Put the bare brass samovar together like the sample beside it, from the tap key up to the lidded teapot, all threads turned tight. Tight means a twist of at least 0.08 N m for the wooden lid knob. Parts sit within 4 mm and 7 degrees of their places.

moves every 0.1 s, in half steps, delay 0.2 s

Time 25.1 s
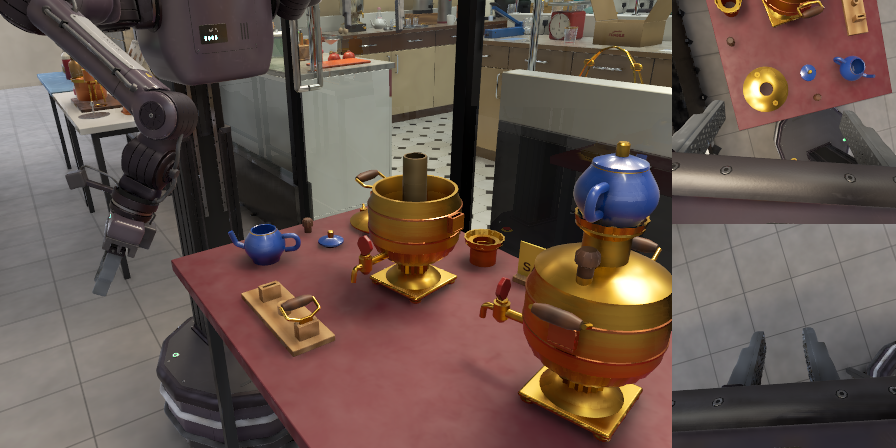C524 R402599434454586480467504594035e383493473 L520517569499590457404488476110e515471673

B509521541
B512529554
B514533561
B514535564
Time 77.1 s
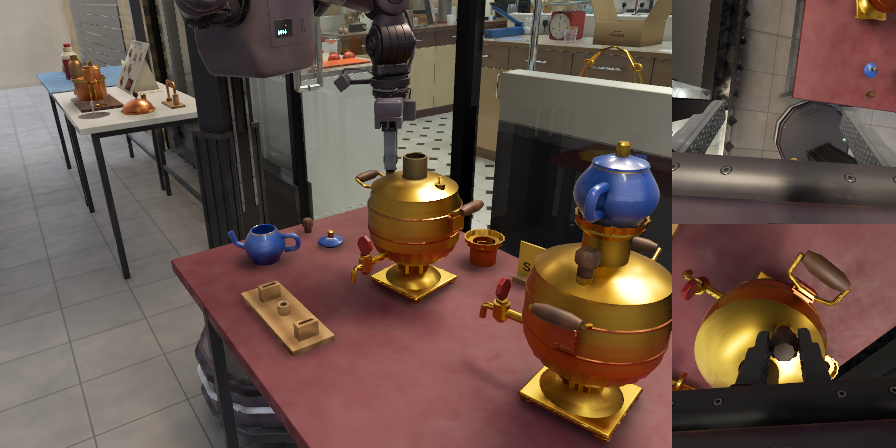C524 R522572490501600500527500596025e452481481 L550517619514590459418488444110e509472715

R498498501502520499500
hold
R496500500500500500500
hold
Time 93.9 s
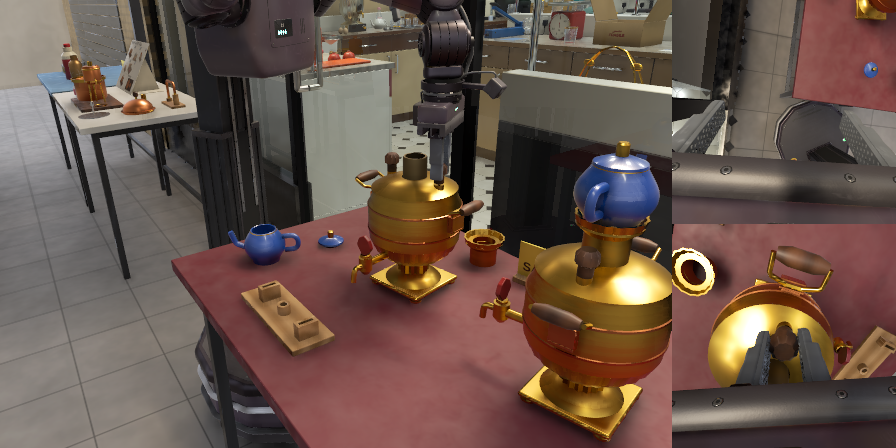C524 R541571470500600500446500416025e472480492 L550517619514590459418488444110e509471715

R496502500500608500500
R496502502499608498500e504510500
R496502502500608500500e503502503
R496502502500608500500e503502503
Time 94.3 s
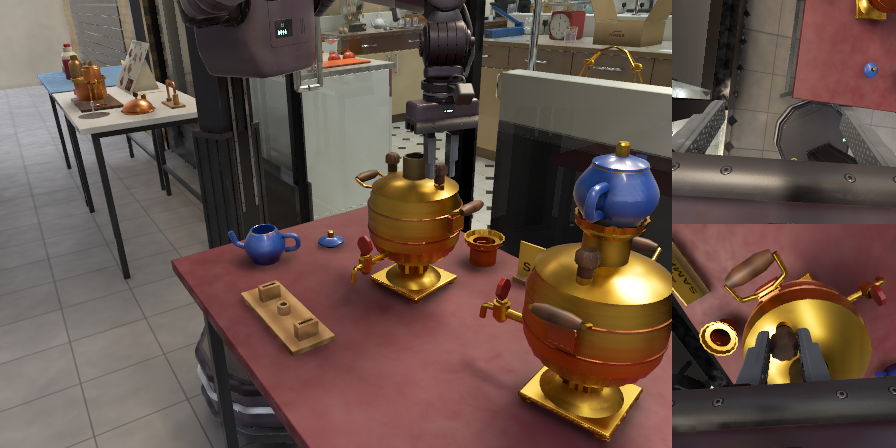C524 R541571470500600500401500483025e471485490 L550517619514590459418488444110e509471715

R498502501499606498500e503500503
R498502501501606497500
R498502501501608497500e503504501
R498502501499608498500
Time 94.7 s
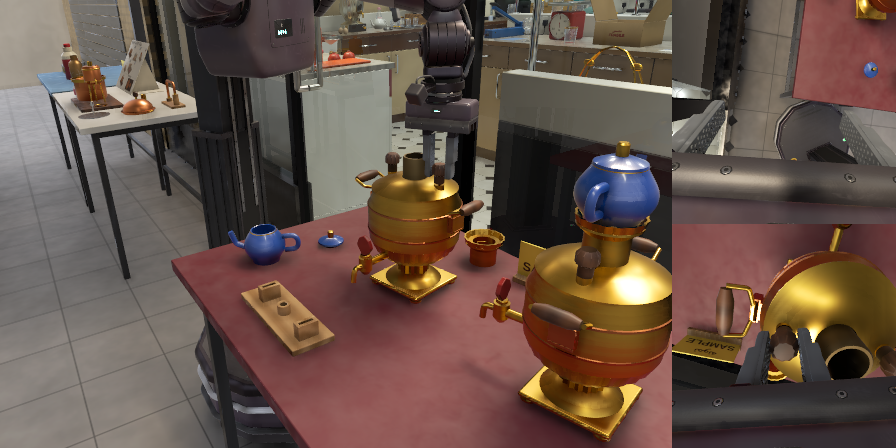C524 R541571470500600500421500561025e471484490 L550517619514590459418488444110e509472715

R497502499499608498500e505504502
R497502499499608498500e503496503
R497502499499608498500e506498504
R497502499499608498500e503500503
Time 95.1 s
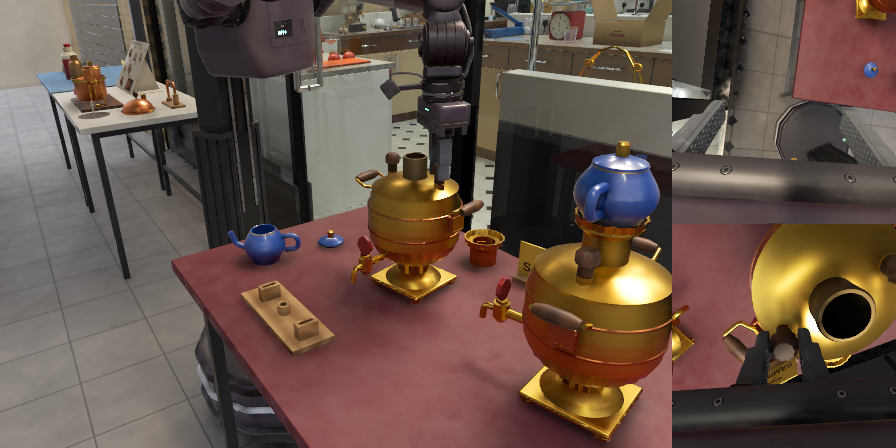C524 R541572470500600500492500600025e471485490 L550517619514590459418488444110e509472715

R497502499499606498500e503500503
R497502499499600498510
R497502499499562498509
R497502499499520498500
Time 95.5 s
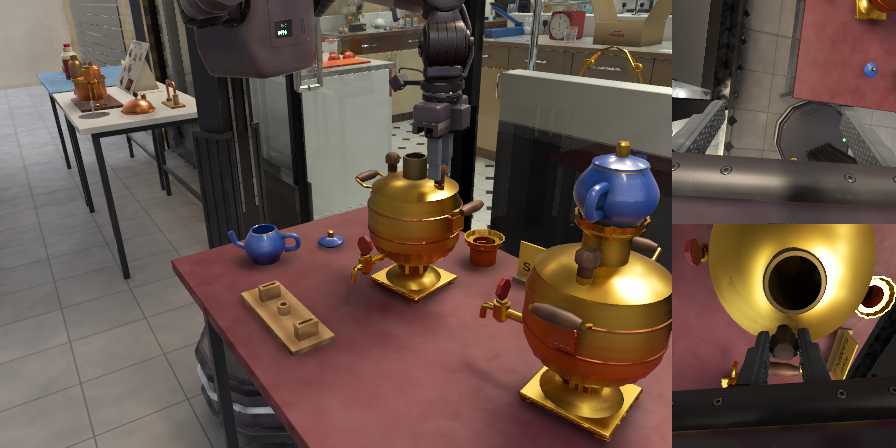C524 R541572470500600499568500574025e471484490 L550517619514590459418488444110e509472715

hold
hold
R498496501500500500500
hold
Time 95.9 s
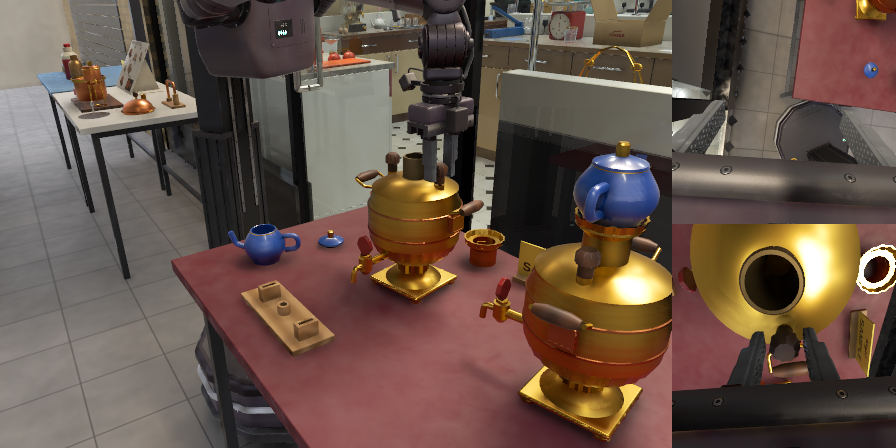C524 R541572470501600499580500560034e471486490 L550517619514590459418488444110e509472715

hold
hold
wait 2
R496500502500454500500e505486506
R496500500500410500500
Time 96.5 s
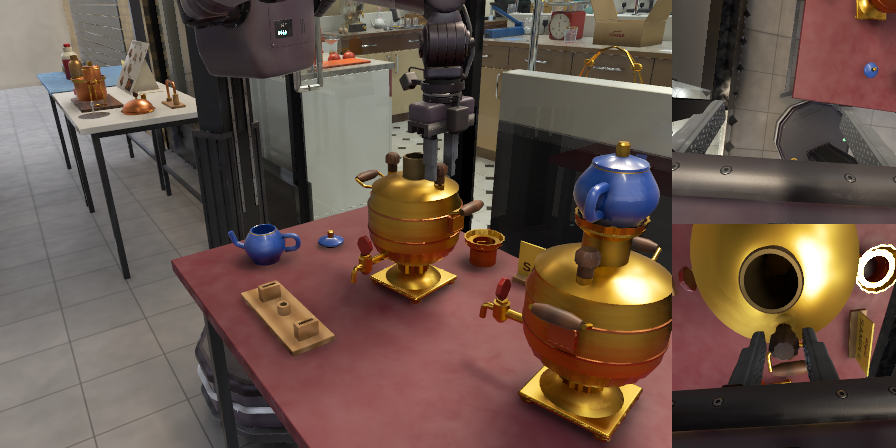C524 R541572470500600499580500560034e471486490 L550517619514590459418488444110e509472715

R497496499500396500500
R498498501500396500500
R498498501500396500500
R496500502498396501500
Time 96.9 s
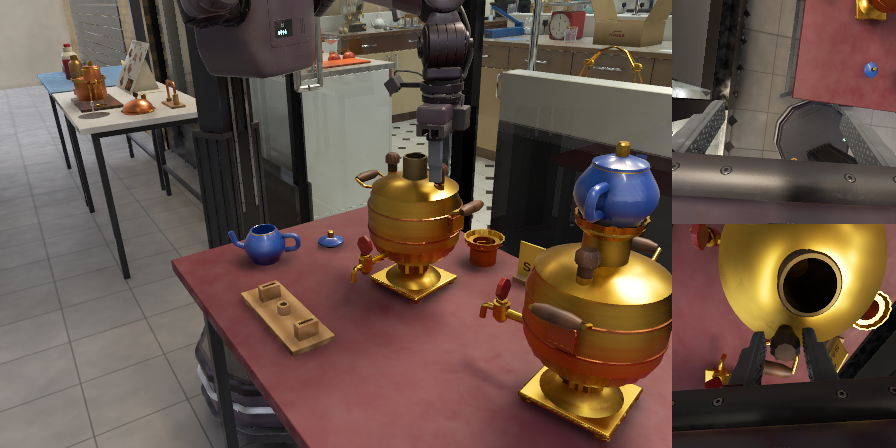C524 R541572470501600499538500593034e471482491 L550517619514590459418488444110e509472715

R496498502498396501500e507496506
R496498502500396500500
R497500499500396500500e506504504
R497498499500396500500e508510503
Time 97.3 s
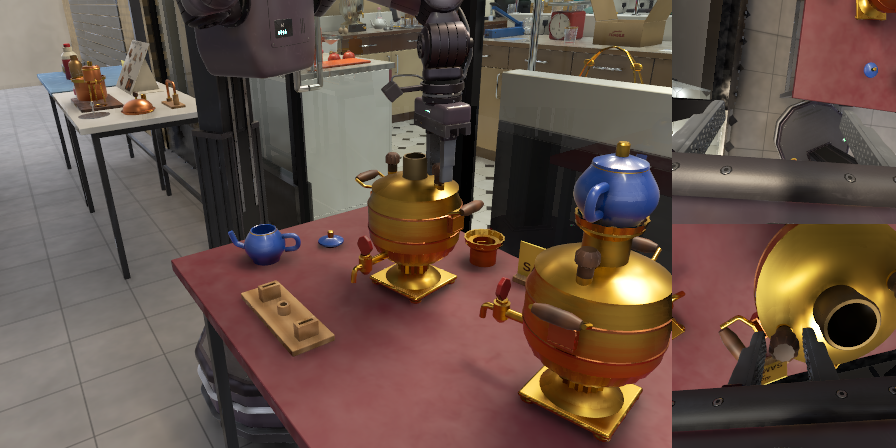C524 R541572470501600499459501591034e472479492 L550517619514590459418488444110e509472715

R498498501500396500500e505508502
R496498502498394501500
R496500502498394501500e509504505
R498498501500396500500
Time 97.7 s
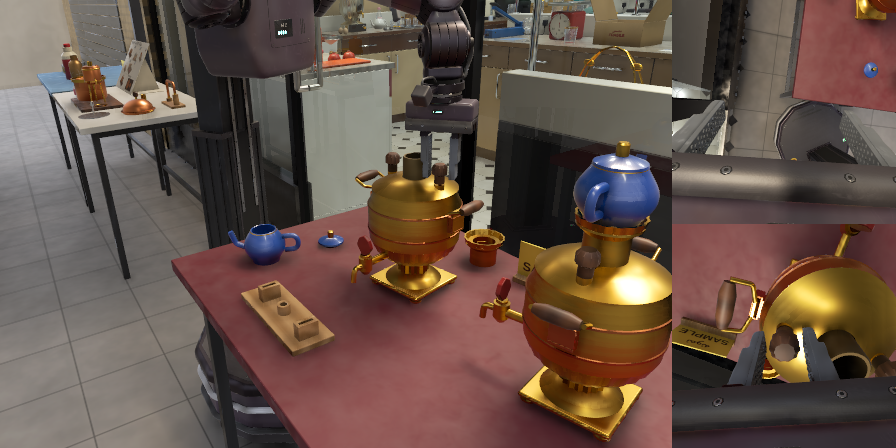C524 R541572470501600500406501534034e472480492 L550517619514590459418488444110e509472715

R496500500500396500500e505506502
R496498500500396500500
R496500500500396500500e505506502
R498498501500396500500
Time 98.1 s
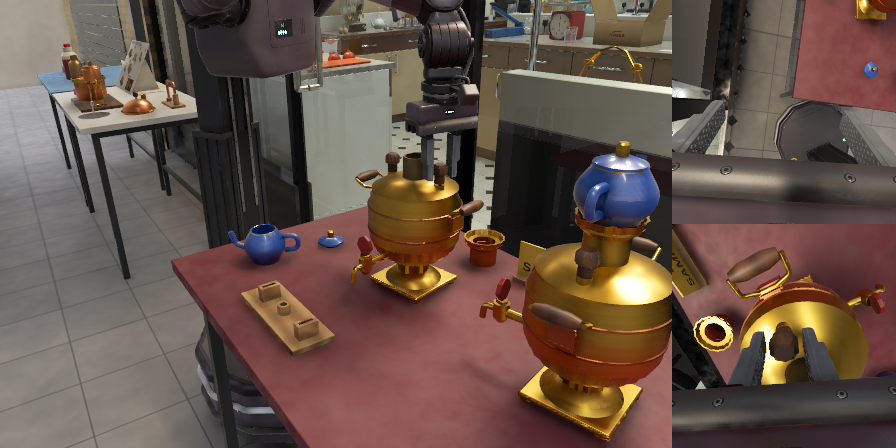C524 R541572470500600500410500456034e472479492 L550517619514590459418488444110e509472715

R497498499498396501500e506504504
R498496501498394501500e505508502
R496500500500396500500e504508500
R496500502500396500500e505504502
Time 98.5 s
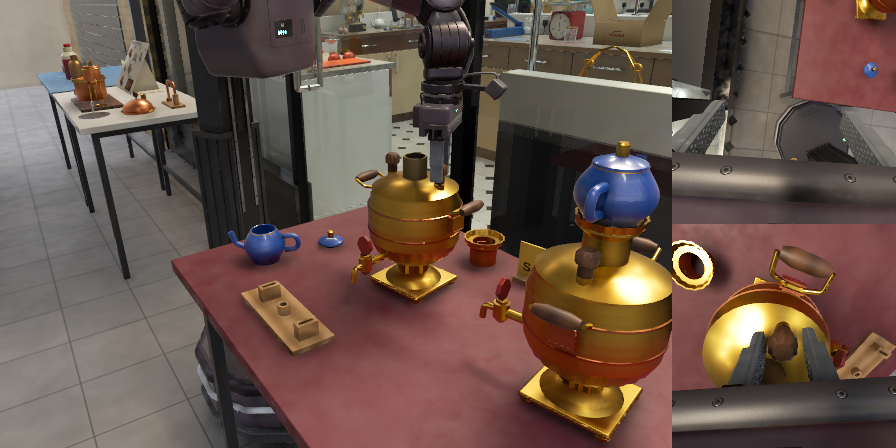C524 R541572470500600499470500405034e472479492 L550517619514590459418488444110e509472715

R496500502500394500500e506502504
R498498501500394500500e506502504
R498498501500396500500
R496500500500404500500
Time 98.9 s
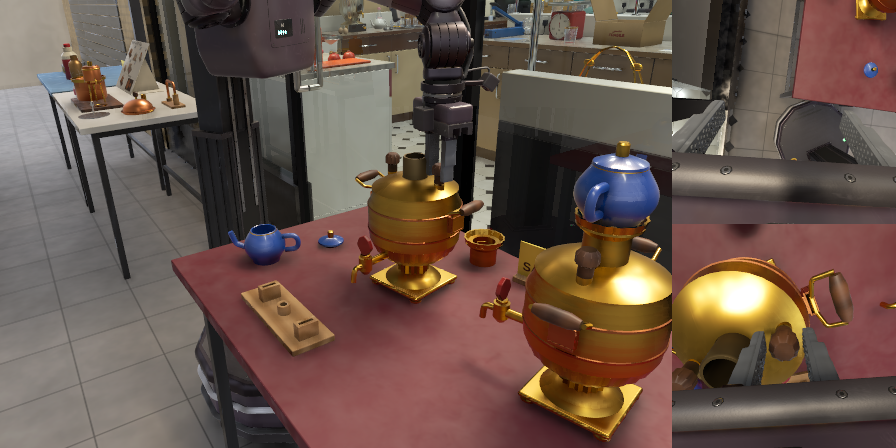C524 R541572470500600499539499408034e472479492 L550517619514590459418488444110e509472715

R497498499500440500500
R496498502500480500500
hold
R497500499500502500466
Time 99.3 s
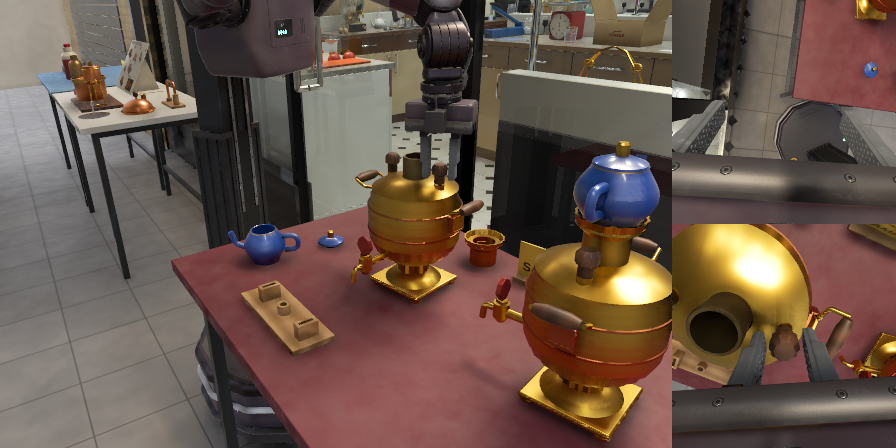C524 R541572470500600499592500460034e472477493 L550517619514590459418488444110e509472715

R497498499
hold
hold
hold
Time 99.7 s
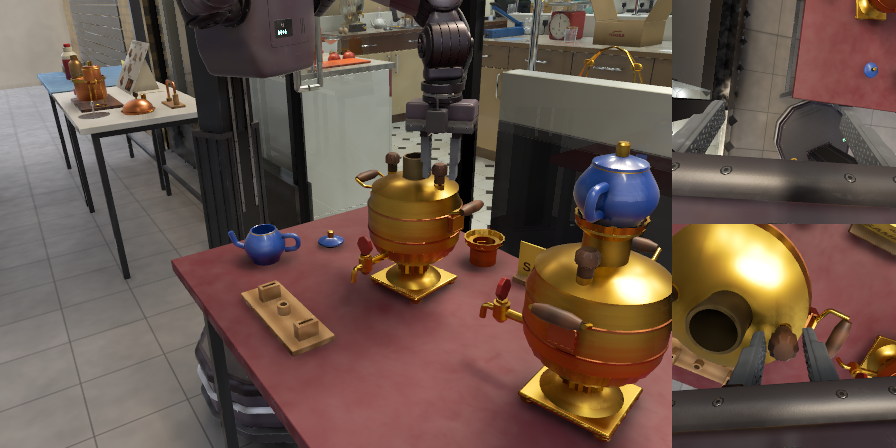C524 R541572470500600499592500461034e473477493 L550517619514590459418488444110e509472715

hold
hold
hold
R497500499500544500500
R498500501500588500500
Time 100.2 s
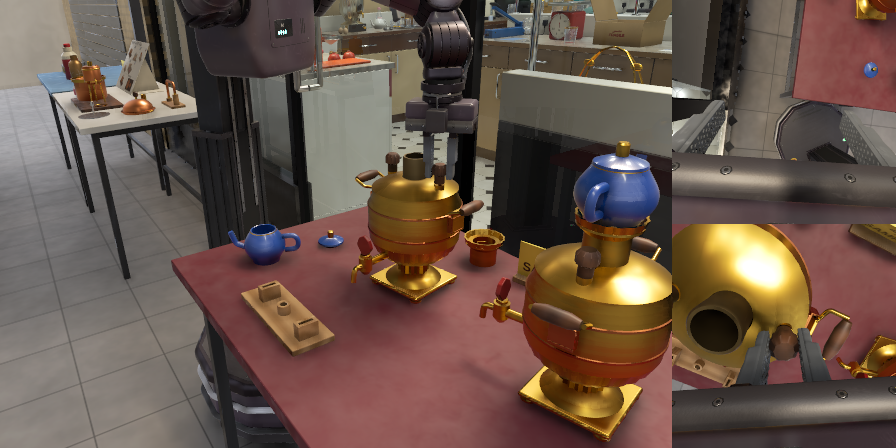C524 R541572470500600499592500461025e472477493 L550517619514590459418488444110e509472715

R496500502500602500500
R496500502500604500500
R496500502499606498500
R498500501499604498500
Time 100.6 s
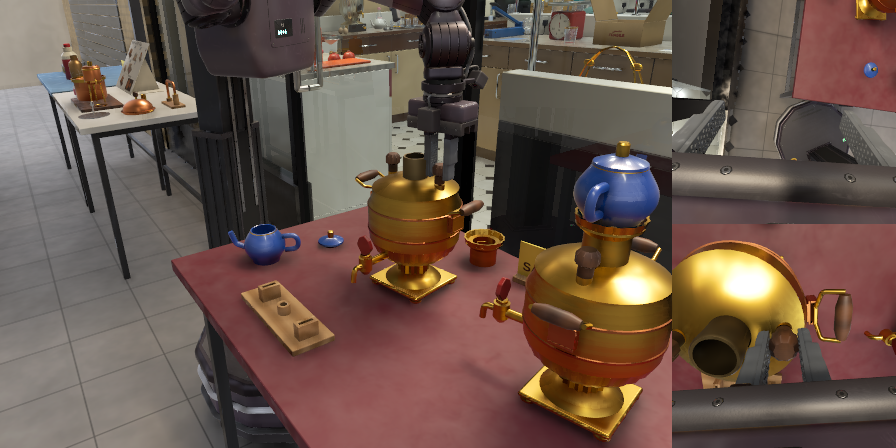C524 R541572470500600499559500420025e472480492 L550517619514590459418488444110e509472715

R498500501502604499500e504518500
R498500501501606497500e505506502
R498500501499604498500
R498500501499604498500e505506502
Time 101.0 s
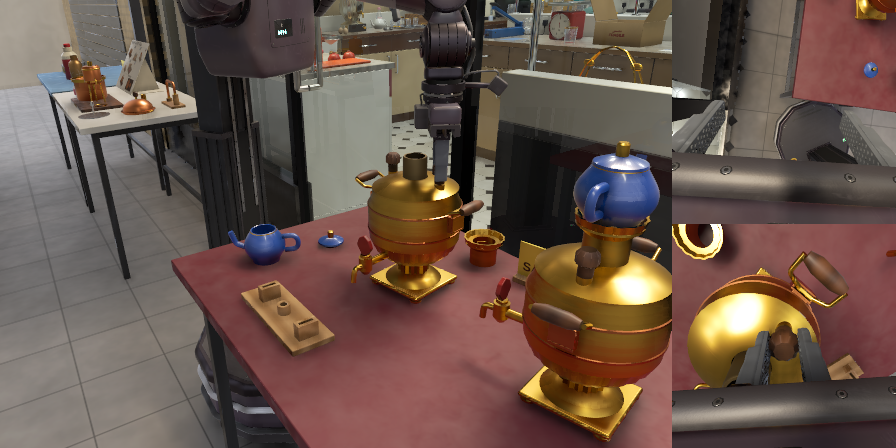C524 R541572470500600500482500402025e472485491 L550517619514590459418488444110e509472715

R498500501501604497500e503502501
R499500503499604498500e506500504
R499500503499604498500e503500503
R498500501501604497500e505504502
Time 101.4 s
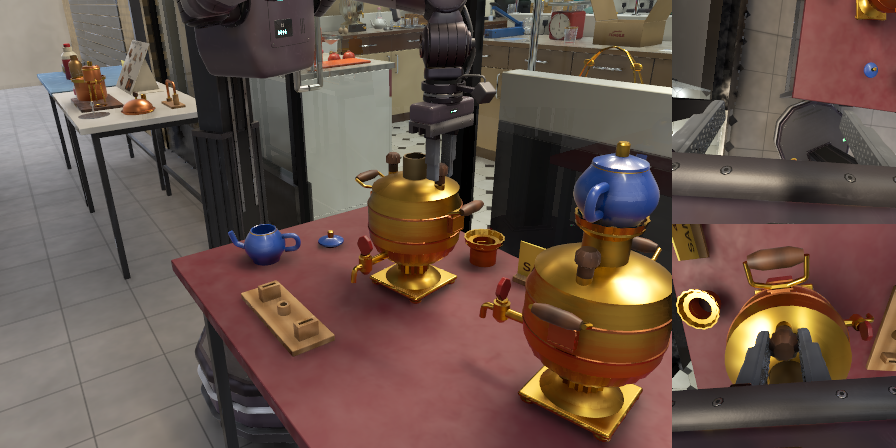C524 R541572470500600500417500444025e472485490 L550517619514590459418488444110e509472715

R498500501501606497500e503502501
R498500501501606497500
R498500501501604497500e505504502
R498500501499604498500e503500503
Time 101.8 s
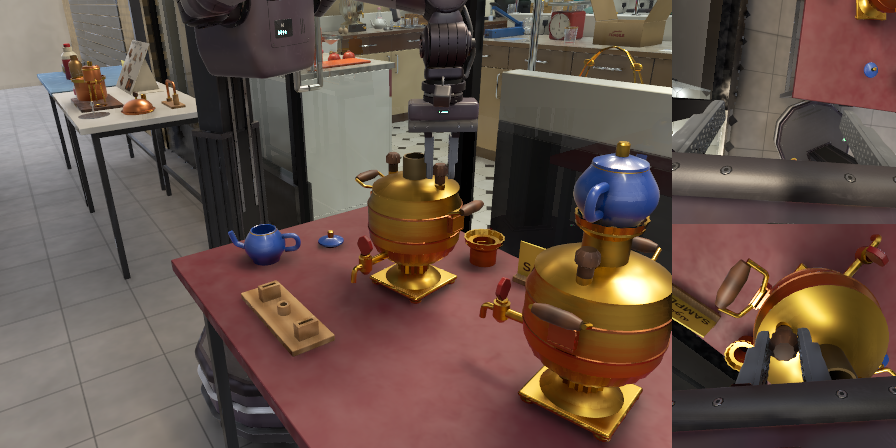C524 R542572470500600500402500521025e472485490 L550517619514590459418488444110e509472715

R498500501499604498500e503500503
R498500501499606498500e503500503
R498500501499604498500
R500500500499604498500e503506501
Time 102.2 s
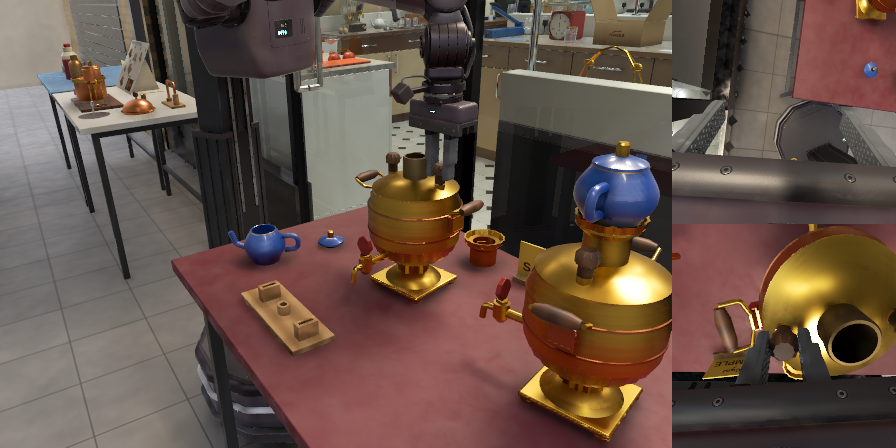C524 R542572470500600500448500585025e472485491 L550517619514590459418488444110e509472715

R500500500499604498500e503500503
R500500500499604498500e503500503
R500500500499604498500e503500503
R500500500499598498510
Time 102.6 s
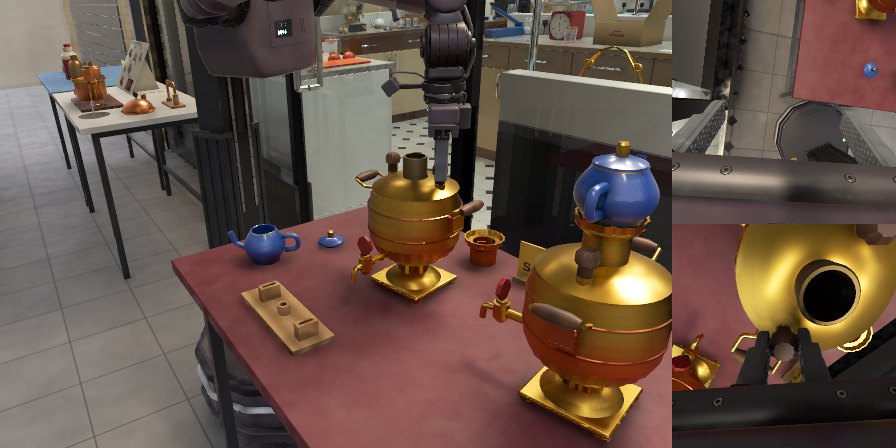C524 R542572470500600500525500597025e472485491 L550517619514590459418488444110e509472715

R500500500499560498509e503506501
R498500501499520498500
hold
hold
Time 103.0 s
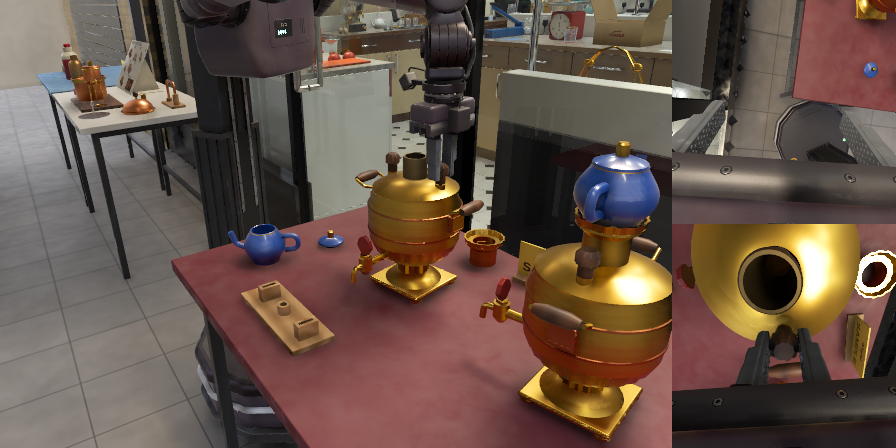C524 R542572470500600500579500561025e472485491 L550517619514590459418488444110e509472715

hold
hold
hold
hold
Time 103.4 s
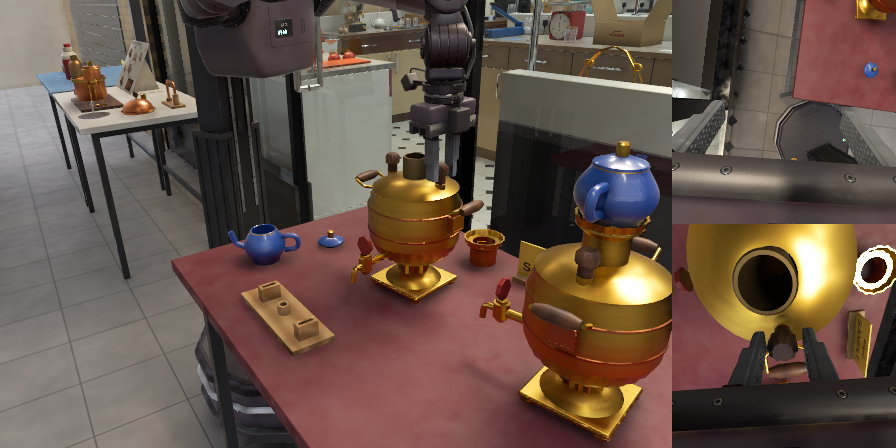C524 R542572470501600499580500560034e472485490 L550517619514590459418488444110e509472715

R498498501500456500500
R498498501500410500500
R498498501498396501500e509480511
R496498500498396501500
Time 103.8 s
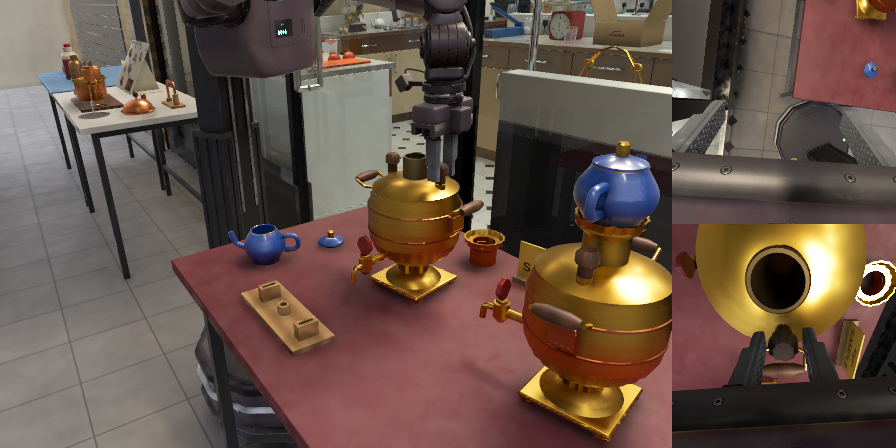C524 R542572470501600499563500577034e472485490 L550517619514590459418488444110e509472715

R496498502500396500500
R496500502500396500500
R496500500498396501500e507498506
R496500500498396501500
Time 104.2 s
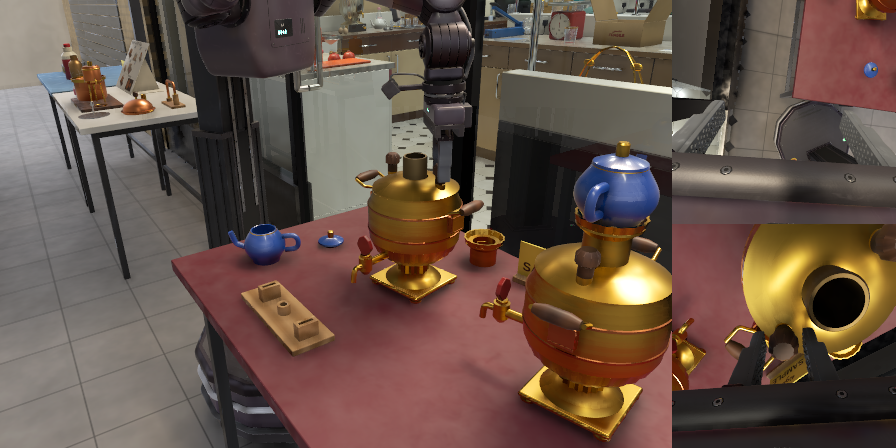C524 R542572471501600500488500599034e472480492 L550517619514590459418488444110e509472715

R497498499500396500500e506504504
R498496501500396500500e507512501
R496500502500396500500
R496500502500394500500e509502505
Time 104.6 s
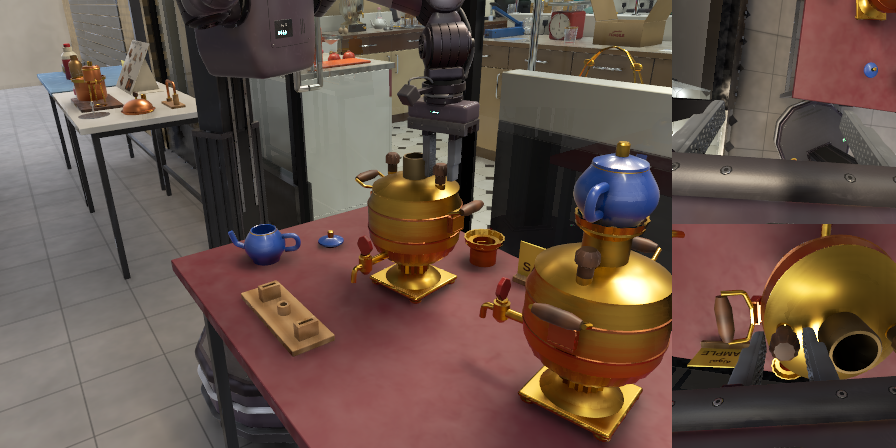C524 R542572470501600500421501561034e472479492 L550517619514590459418488444110e509472715

R498498501498394501500e509506505
R497498499498396501500e509506505
R496500500500396500500
R496500502500396500500e506502504
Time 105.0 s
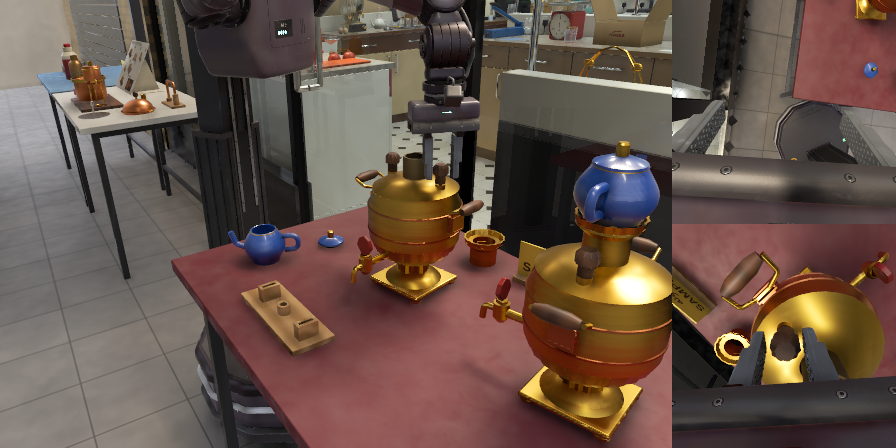C524 R542572470500600500401500484034e473480492 L550517619514590459418488444110e509472715

R496498502498396501500e507512501
R496498500500396500500
R497500499500396500500e507498506
R498498501500394500500e506504504
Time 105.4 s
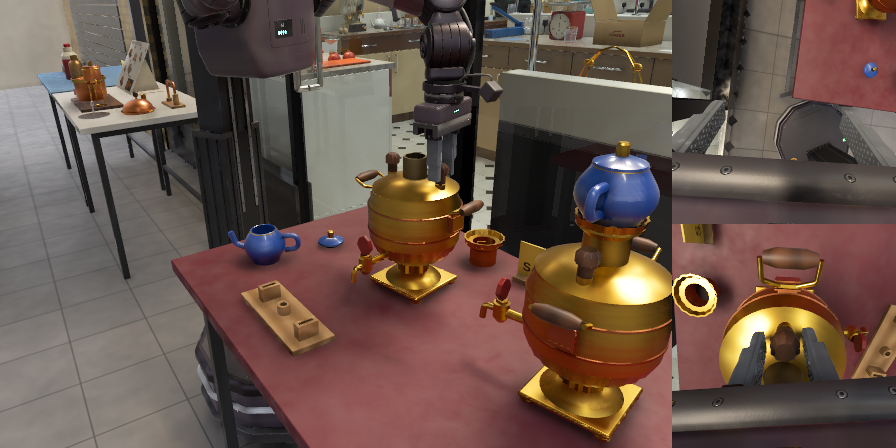C524 R542572471500600500443500418034e473480492 L550517619514590459418488444110e509472715

R496498502500394500500e505506502
R496498500500396500500e505506502
R497500499498396501500e506504504 Le497490497
R497500499498396501500e506504504
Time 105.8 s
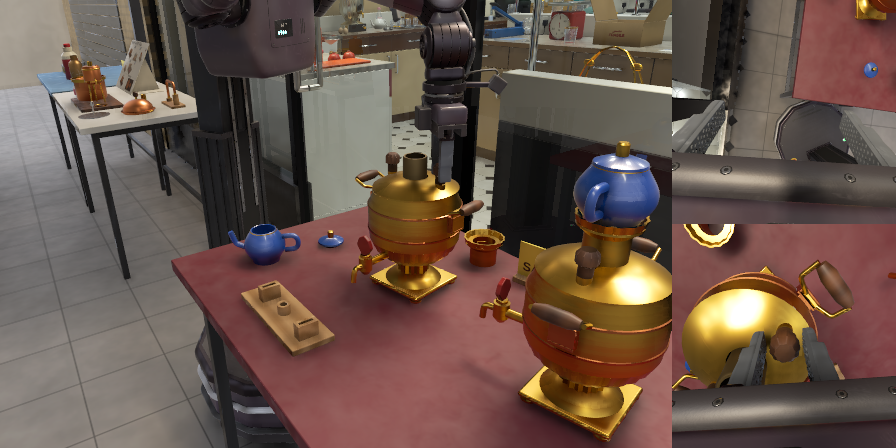C524 R542572471500600500520500402034e473480492 L550517619514590459418488444110e509472715

R496498502500394500500
R496498502500402500500
R498498501500440500500
hold
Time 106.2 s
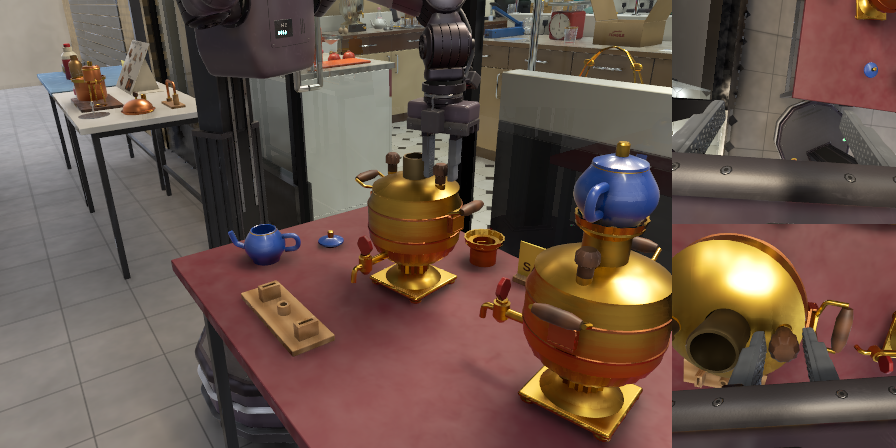C524 R542572470500600499584499446034e473479493 L550517619514590459418488444110e508471715

R497498499500498500500
R497498499500500500466
hold
hold
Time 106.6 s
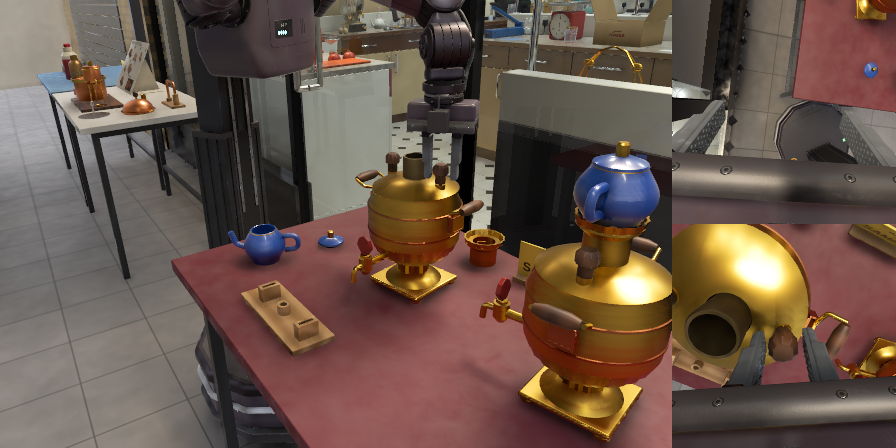C524 R542572470500600499592500461034e473477493 L550517619514590459418488444110e508471715

hold
hold
hold
hold
hold
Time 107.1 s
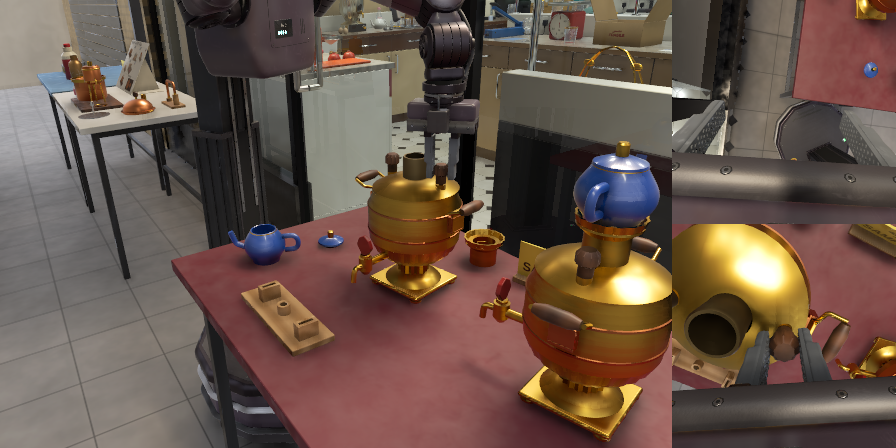C524 R542572470500600499592500461026e473477493 L550517619514590459418488444110e508471715

R496500502500546500500
R496500502500590500500
R498500501500602500500
R497500499499604498500
R498500501501606497500
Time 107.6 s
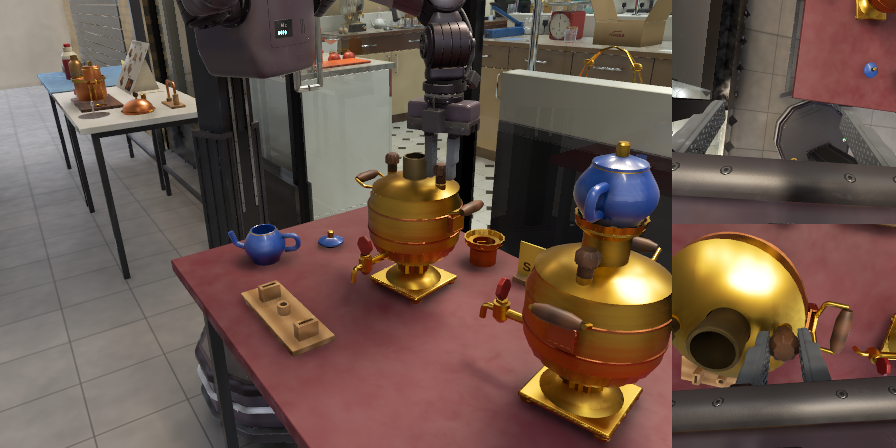C524 R542572471500600499574500433025e473479493 L550517619514590459418488444110e508471715

R498500501501606497500
R498500501499604498500e504512500
R497500499499604498500
R497500499501604497500e503504501
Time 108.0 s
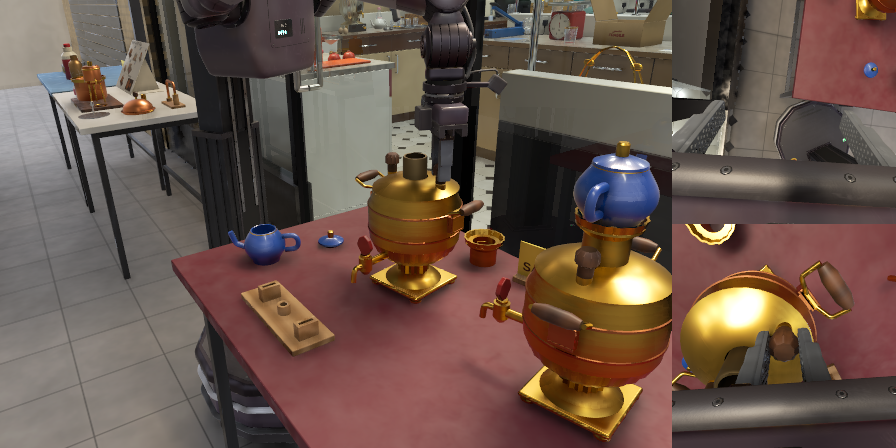C524 R542572471500600500502500400025e473484491 L550517619514590459418488444110e508471715

R498500501501604497500e503498503
R498500501499604498500
R498500501499604498500e503504501
R497500499501604497500e503502501
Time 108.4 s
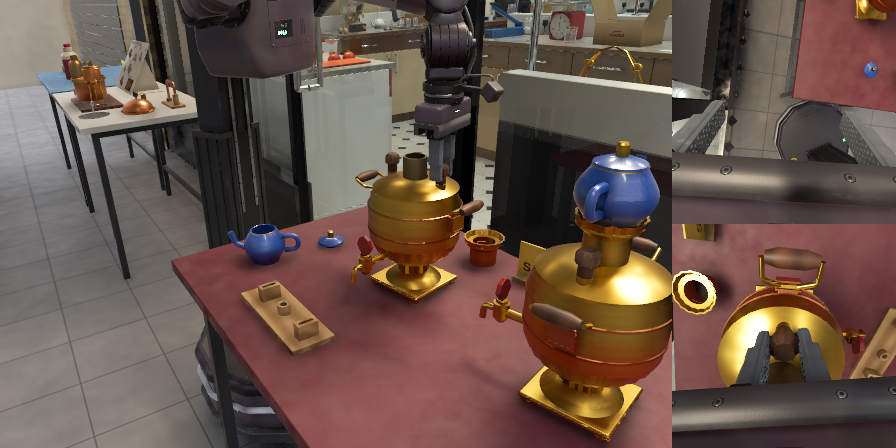C524 R542572470500600500430500429025e472485491 L550517619514590459418488444110e508471715

R498500501501604497500e505504502
R498500501501606497500e503502501
R498500501501606497500e503502501
R498500501499604498500e503500503
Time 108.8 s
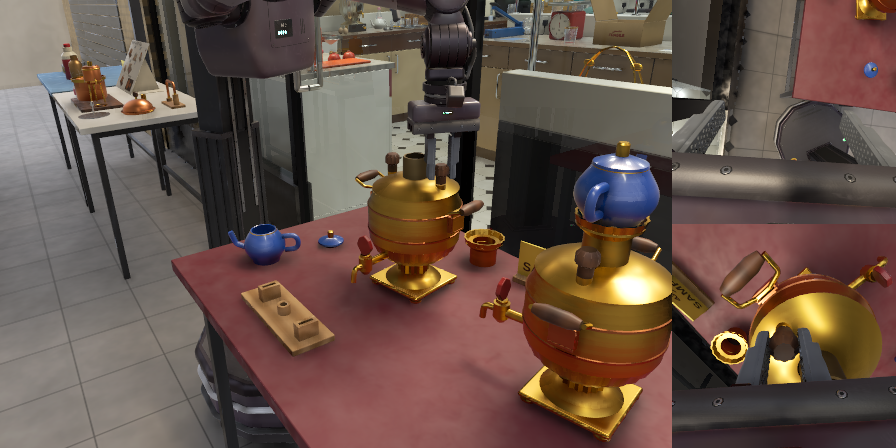C524 R542572470500600500400500491025e472485491 L550517619514590459418488444110e508471715

R498500501499604498500
R498500501499606498500e500504500
R497500499499606498500e501496502
R497500499499604498500
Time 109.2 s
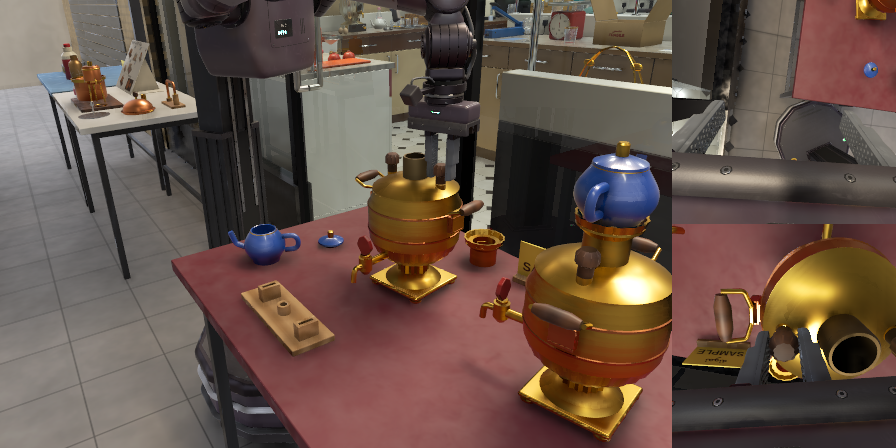C524 R542572471500600500431500573025e472486491 L550517619514590459418488444110e508471715

R497500499499604498500e500502500
R497500499499604498500
R497500499499604498500e503500503
R497500499499606498500e503498503
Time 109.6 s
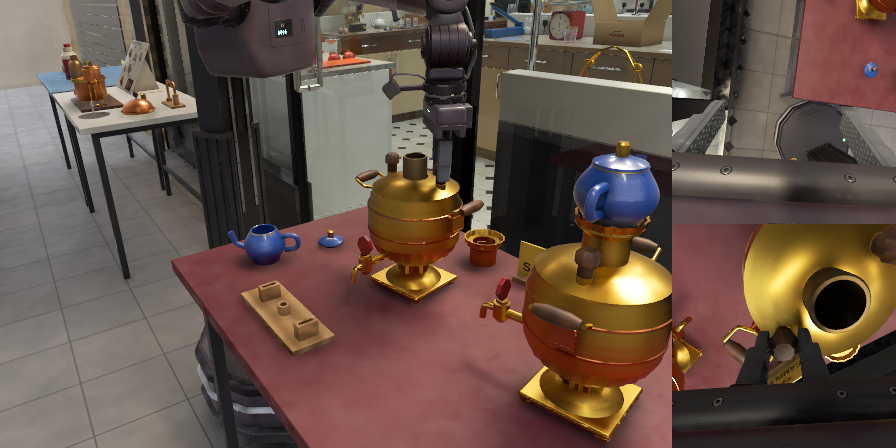C524 R542572471500600500505500600025e472485491 L550517619514590459418488444110e508471715

R497500499499598498510e503504501
R497500499499560498509
hold
hold
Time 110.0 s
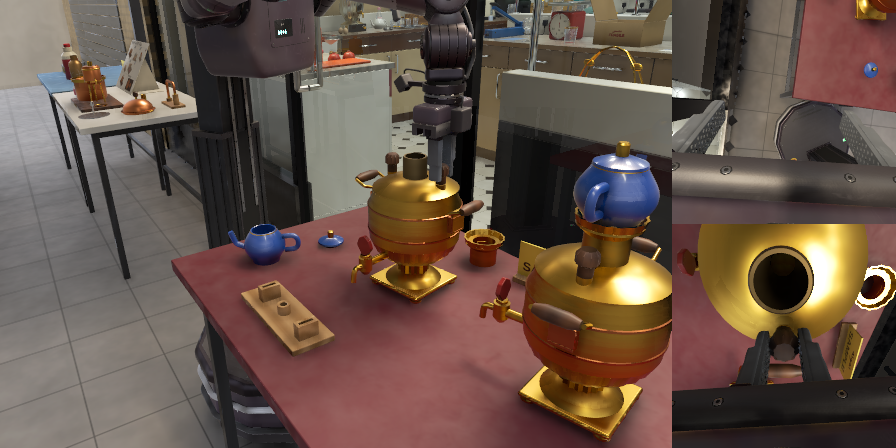C524 R542572471500600500574500567025e472485490 L550517619514590459418488444110e508471715

R496500502500500500500
hold
hold
R498498501
